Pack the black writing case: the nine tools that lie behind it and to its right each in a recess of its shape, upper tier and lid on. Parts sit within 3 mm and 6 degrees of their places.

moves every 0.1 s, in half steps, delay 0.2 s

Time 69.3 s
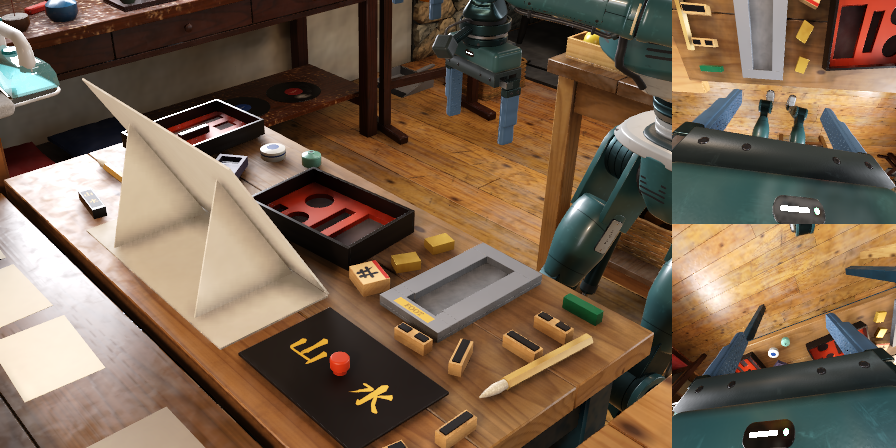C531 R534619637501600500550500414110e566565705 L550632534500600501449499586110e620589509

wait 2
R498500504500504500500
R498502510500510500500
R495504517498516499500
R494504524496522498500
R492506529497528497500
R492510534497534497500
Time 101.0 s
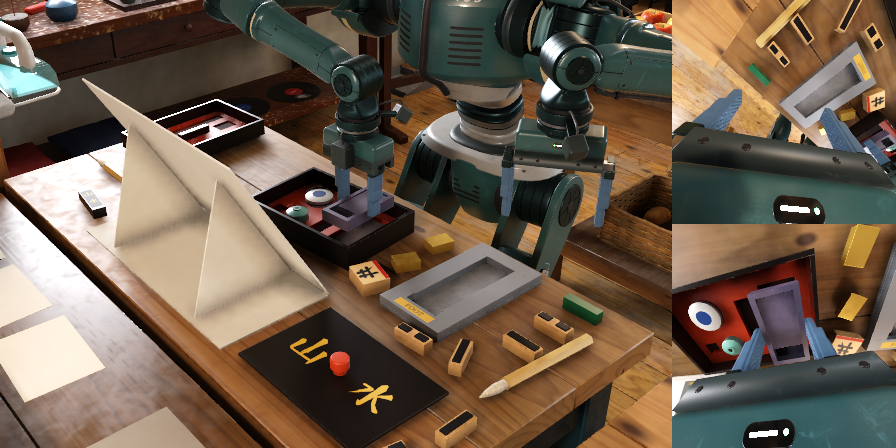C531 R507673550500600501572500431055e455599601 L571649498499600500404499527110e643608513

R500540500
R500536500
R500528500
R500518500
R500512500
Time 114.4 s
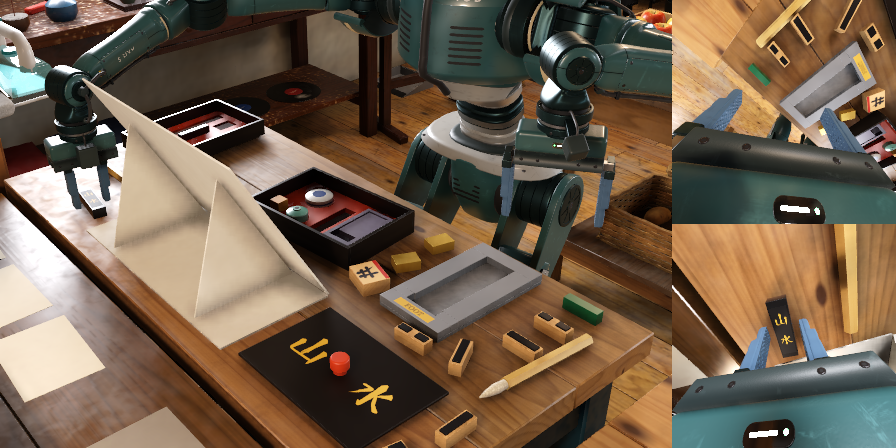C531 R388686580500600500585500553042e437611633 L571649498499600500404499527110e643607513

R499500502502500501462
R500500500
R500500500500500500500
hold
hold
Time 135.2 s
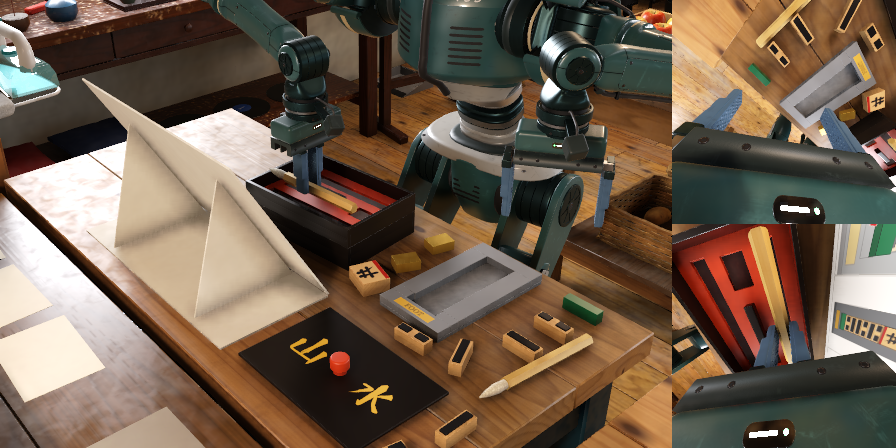C531 R487667554500600500430501429016e446594615 L571648498499600500404499527110e643608513

hold
hold
hold
R497500501
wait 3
R500518500e502500496
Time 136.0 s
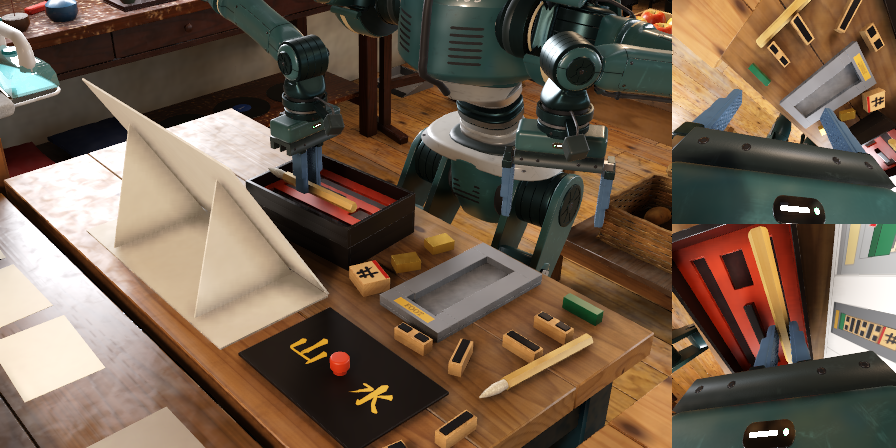C531 R486667554500600501431501428016e446594615 L571649498499600500404499527110e643608513

R500534500502500501500
R500540500
R500536500
R500526500
R500516500
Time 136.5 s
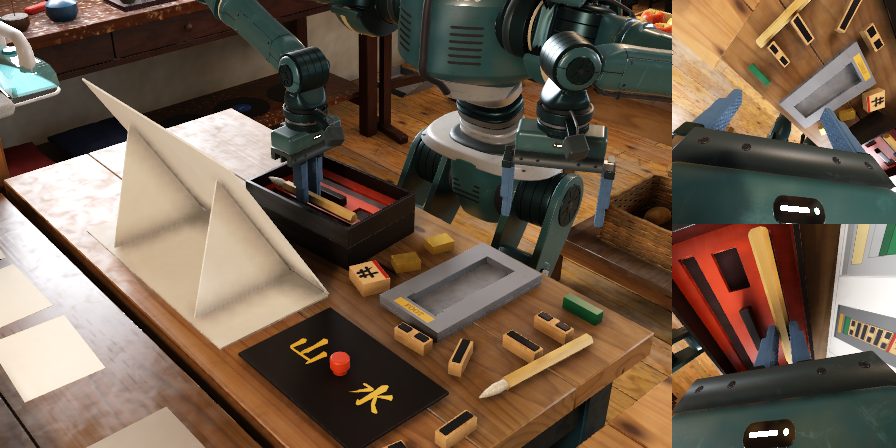C531 R486672554500600501431501428016e447596614 L571649498499600500404499527110e643607513

R500508500
hold
hold
R500502500500500500512
hold
hold
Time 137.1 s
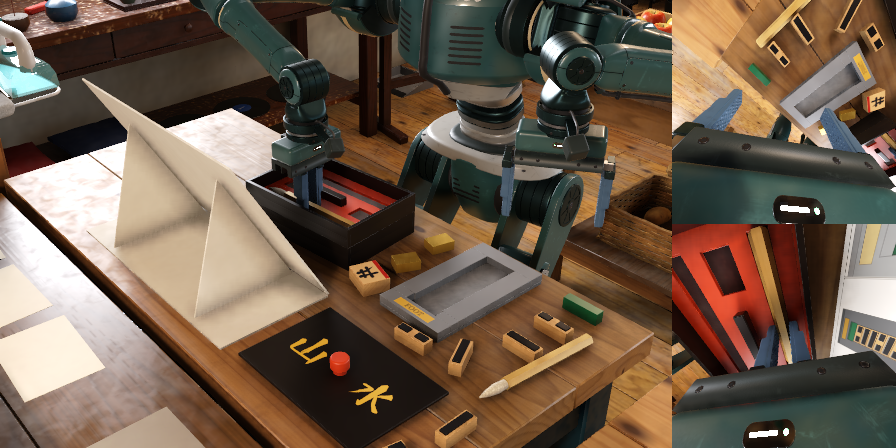C531 R486676554500600501431501428016e447598613 L572649498499600500404499527110e643607513

hold
R501492503
R499474502
R503458499
R512450497500502500500
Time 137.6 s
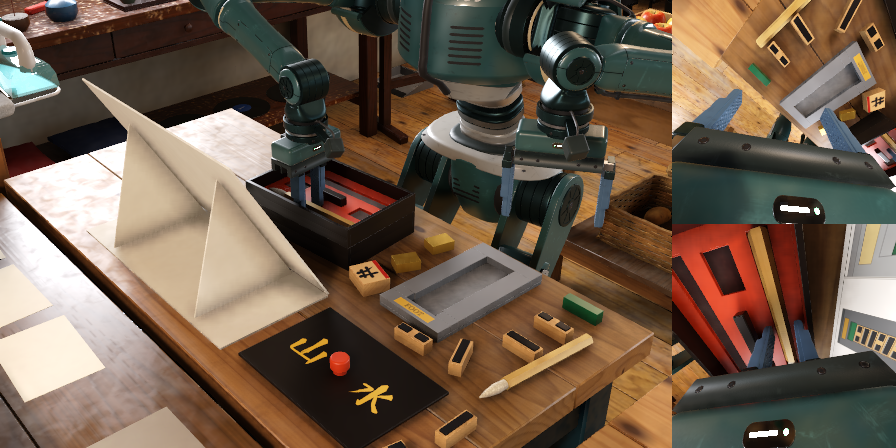C531 R486676555500600501431501428028e447597613 L571649498499600500404499527110e643607513

R537456490500506500529
R571470482500510500500
R597482476500516500500
R604490475500518500500
R594496477498518499500
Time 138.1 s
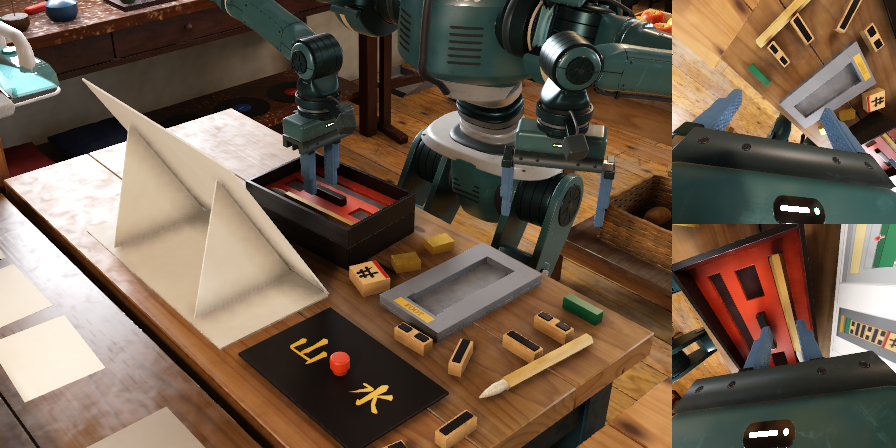C531 R494665553500600501428501431039e450592610 L571648498499600500404499527110e643607513

R577500483498516499500
R572504483498516499500e549494456
R589512479500518500500e564498447
R602530476500520500500e575512441
R600554475501520498500
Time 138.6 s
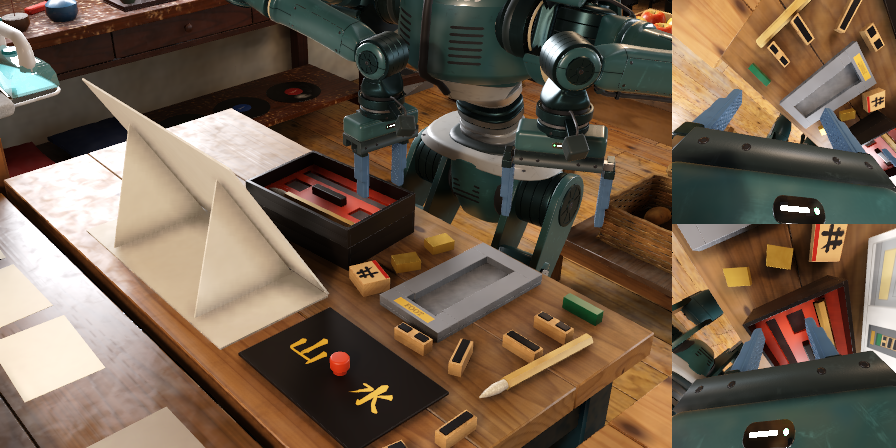C531 R517664547500600500418500443057e463590596 L571648498500600500404499527110e643607513

R575568482498518499500
R541568489498512499500
R517550496
R503524497
R500506500
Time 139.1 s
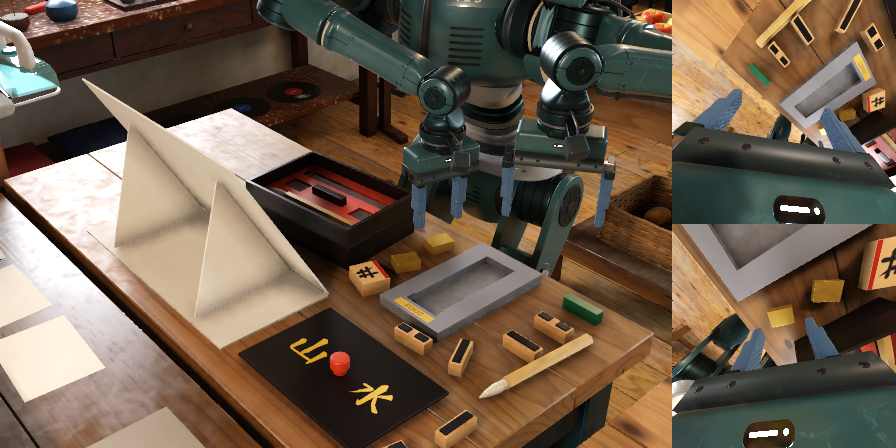C531 R538677543500600501410500457057e480597583 L572649498499600500404499527110e643608513

R500500500500500500500
hold
R500508500
R499524502
R499532502
R499530502
